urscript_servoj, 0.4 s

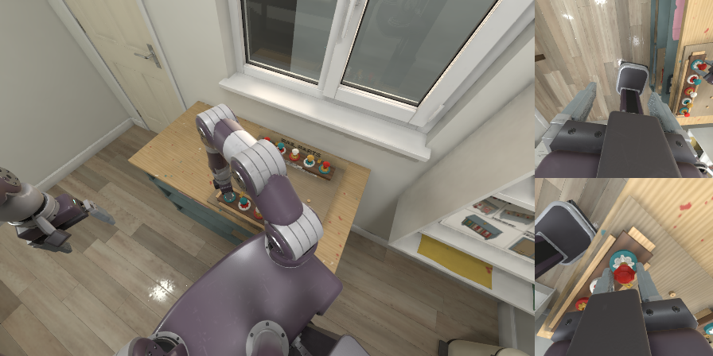R joints 4 51 29 86 1 13 -71, 446 -218 87, 1 0 -100, 91 -40 1, 43. L joints -2 3 24 97 0 56 2, 415 177 412, 0 0 -100, 0 -100 0, 94. Torso joints 831. Base. Head -43 57. Camera -6 -47 913, 40 -37 -84, -68 -73 0
servoj([0.0766, 0.8892, 0.5123, 1.5018, 0.0147, 0.2293, -1.2461]) # right
rq_move(138) # right
servoj([-0.0318, 0.0446, 0.4206, 1.6973, 0.0000, 0.9791, 0.0317]) # left
rq_move(0) # left
set_torso([0.831])
set_base([0.000, 0.000, 0.0000])
set_head([-0.7452, 1.0006])

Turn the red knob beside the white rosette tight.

servoj([0.0757, 0.8844, 0.5208, 1.4943, -0.0034, 0.2333, -2.0805]) # right
rq_move(176) # right
